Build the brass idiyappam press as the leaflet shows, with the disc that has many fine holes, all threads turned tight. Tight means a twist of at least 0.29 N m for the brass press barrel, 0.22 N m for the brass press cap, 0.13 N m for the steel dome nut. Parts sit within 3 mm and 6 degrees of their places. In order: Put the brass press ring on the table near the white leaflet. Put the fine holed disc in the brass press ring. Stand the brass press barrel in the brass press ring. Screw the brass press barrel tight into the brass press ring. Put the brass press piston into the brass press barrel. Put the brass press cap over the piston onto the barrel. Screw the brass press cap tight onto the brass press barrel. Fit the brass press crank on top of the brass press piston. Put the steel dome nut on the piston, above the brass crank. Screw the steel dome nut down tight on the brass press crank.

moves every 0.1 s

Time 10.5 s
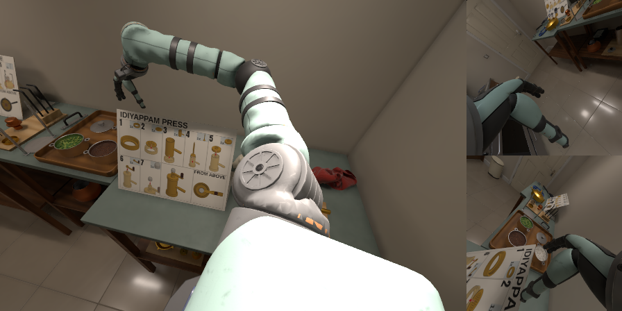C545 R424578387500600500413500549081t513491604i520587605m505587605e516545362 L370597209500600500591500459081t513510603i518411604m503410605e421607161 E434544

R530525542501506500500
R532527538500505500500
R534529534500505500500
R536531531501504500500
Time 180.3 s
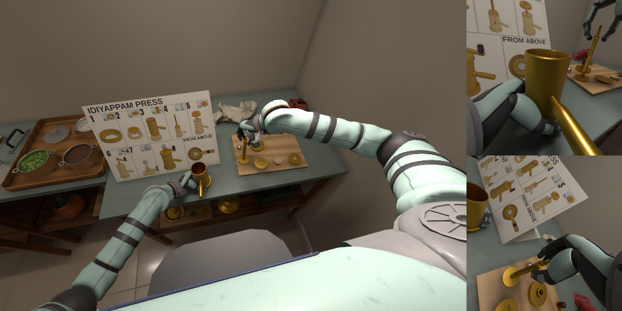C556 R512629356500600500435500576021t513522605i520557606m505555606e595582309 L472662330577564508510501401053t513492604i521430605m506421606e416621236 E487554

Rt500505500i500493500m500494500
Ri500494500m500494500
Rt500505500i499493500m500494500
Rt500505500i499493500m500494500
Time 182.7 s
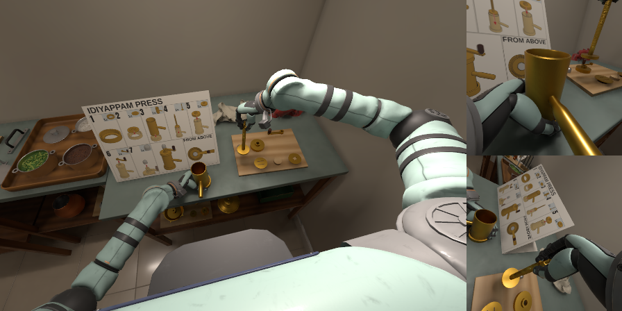C556 R509607354500600501418500558006t513529604i520548605m505547605e596570313 L472662330577564508510501401053t513492604i521430605m506422606e416621236 E487554

R473456482499471500500
R462470476499469500500
R455484472500469501500
R452493470500470501500
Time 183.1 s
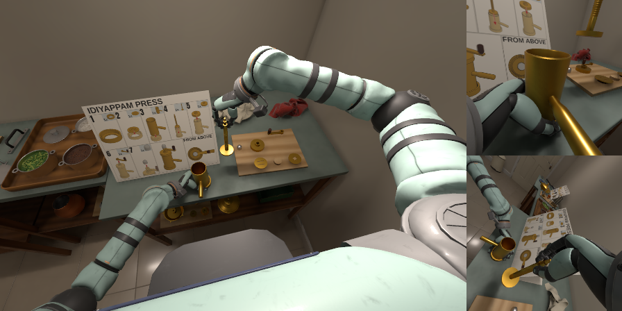C556 R491597344500600501401500515006t513529604i520548605m506547605e586564321 L472662330577564508510501401053t513492604i521430605m506422606e416621236 E487554

R453497470499472500500
R456500472499476500500e456510510
R461502475500481501500e460510506
R474505482500488501500
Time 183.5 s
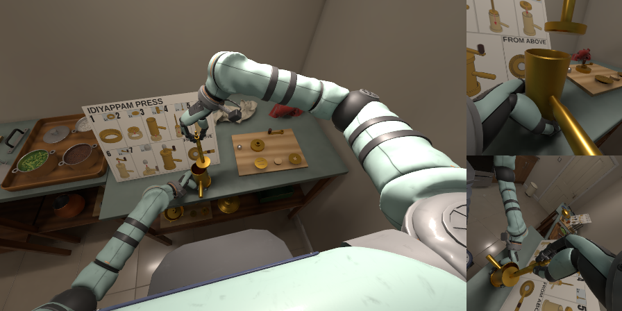C556 R473598332500600500402500481006t513529604i520548605m506547605e567567326 L472662330577564508510501401053t513492604i521430605m506422606e417621235 E487554

R487506491500494500500
R496504496
hold
hold
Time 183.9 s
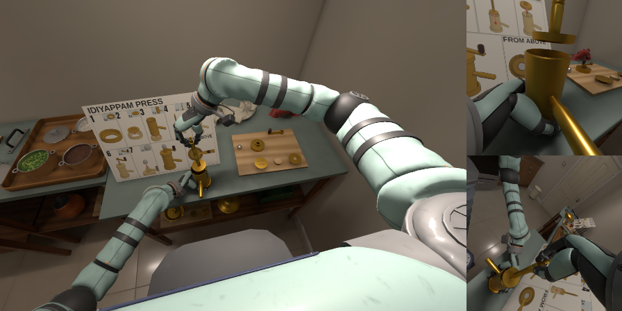C556 R471600331501600500403500478006t513529604i520548605m506547605e563569326 L472662330577564508510501401053t513492604i521430605m506422606e416621235 E487554

R502497500500500501500
R501498500
hold
hold
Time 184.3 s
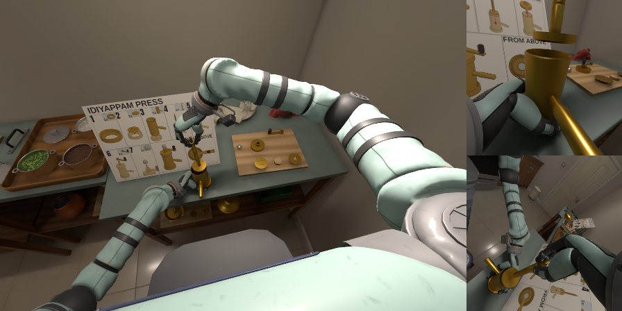C556 R471600331500600500403500478006t513529604i520548605m506547605e563569326 L472662330577564508510501401053t513492604i521430605m506422606e416621235 E487554

Lt502473495i498506501
hold
hold
hold
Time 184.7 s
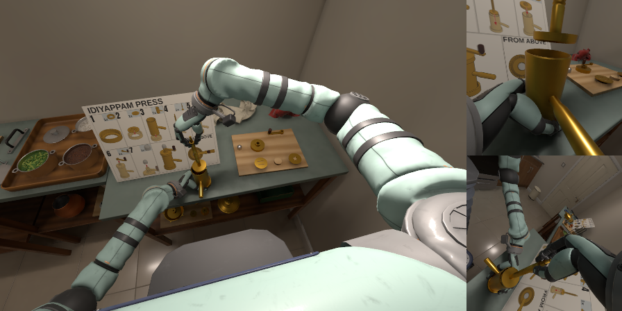C556 R471600331500600500403500478006t513529604i520548605m506547605e563569326 L472662330577564508510501401053t514492605i521430605m506422606e416621235 E487554

R502498500
hold
hold
R501498499
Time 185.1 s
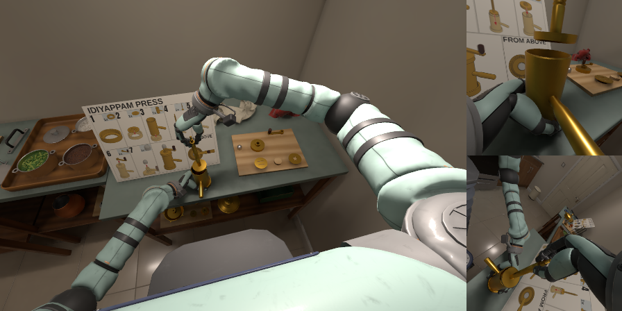C556 R471600331500600500403500478006t513529604i520548605m506547605e563569326 L472662330577564508510501401053t514492605i521430605m506422606e416621235 E487554

hold
hold
hold
hold
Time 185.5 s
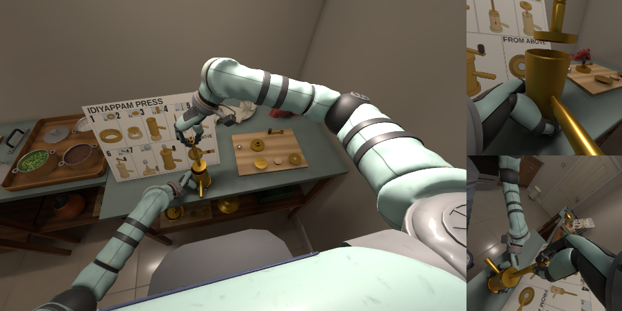C556 R471600331500600500403500478006t513529604i520548605m506547605e564569326 L472662330577564508510501401053t514492605i521430605m506422606e416621235 E487554

hold
R500499500
R500500500
R499501499t500509497m499496499
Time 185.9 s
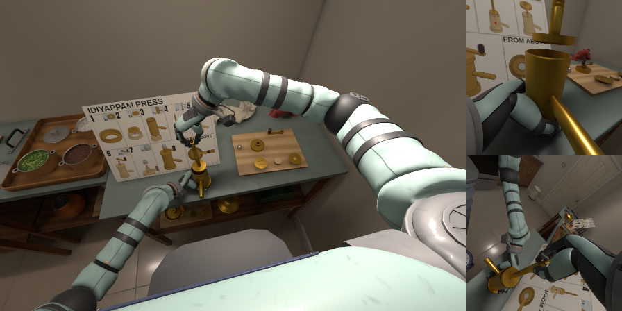C556 R471601331500600500403500478006t513529604i520548605m505547605e563569326 L472662330577564508510501401053t514492605i521430605m506422606e416621235 E487554

R498502499
R498502499
hold
R500499500 Lt500473495m499516497
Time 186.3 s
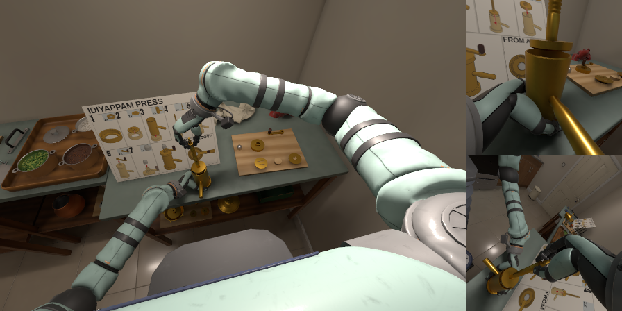C556 R470602331500600500403500478005t513530604i520548605m505547606e562570325 L472662330577564508510501401053t514492605i521430605m506422606e416621235 E487554

hold
hold
hold
hold
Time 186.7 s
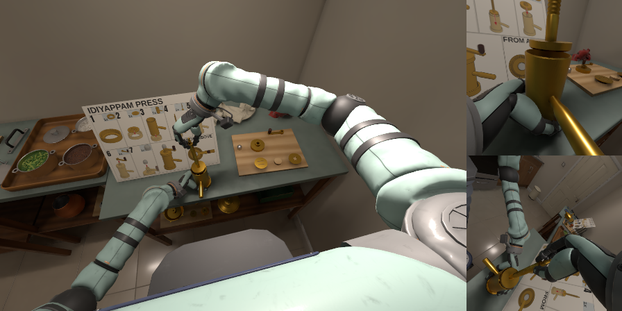C556 R469602331500600500403500478005t513530604i520548605m505547606e562570325 L472662330577563508510501401053t514492605i521430605m506422605e416621235 E487554

hold
hold
R501499499
hold
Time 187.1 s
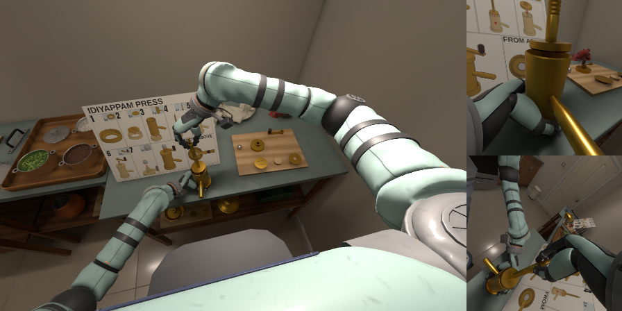C556 R469602331500600500403500478005t513530604i520548605m505547606e562570325 L472662330577563508510501401053t514492605i521430605m506422605e416621235 E487554

R500500499
R500502500
R501503500
R501503499
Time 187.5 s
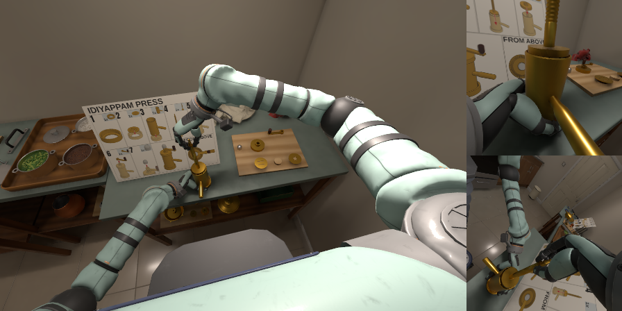C556 R469604331500600500403500478005t513530604i520548605m505547606e562571325 L472662330577563508510501401053t514492605i521430605m506422605e416621235 E487554

R501502499
hold
R501499499
hold
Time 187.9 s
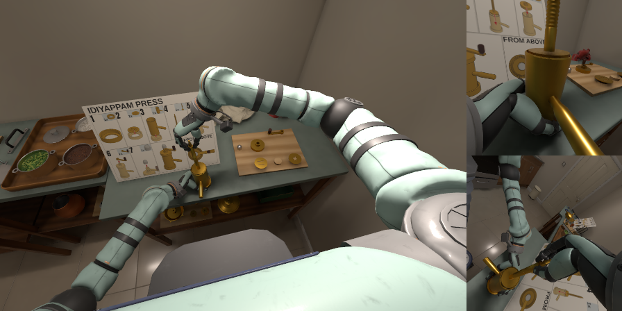C556 R469605331500600500403500478005t513530604i520548605m505547606e562572325 L472662330577563508510501401053t514492605i521430605m506422605e416621235 E487554

hold
R501503500
R502509500
R502517500
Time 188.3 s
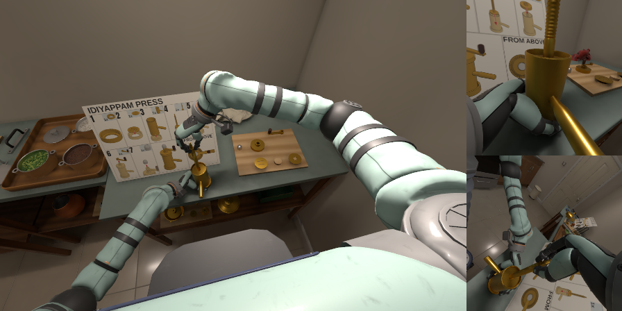C556 R469608331500600500403500478005t513530604i520548605m505547606e562574324 L472662330577563508510501401053t514492605i521430605m506422605e416621235 E487554

R502523499
R502526499
R502527500
R502528499 Lt499473495
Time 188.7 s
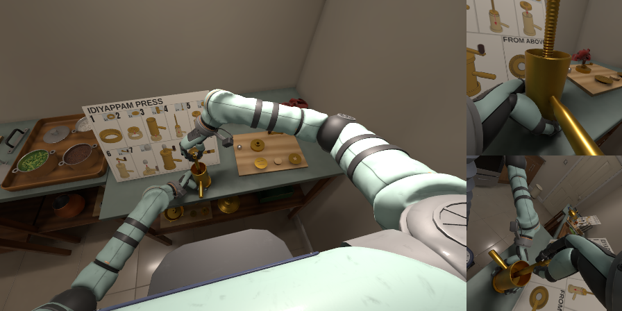C556 R470621331500600500403500478005t513530604i520548605m505547606e562581321 L472662330577563508510501401053t514492605i521430605m506422605e416621235 E487554

R502527499
R502521500
R502514500
R501507499
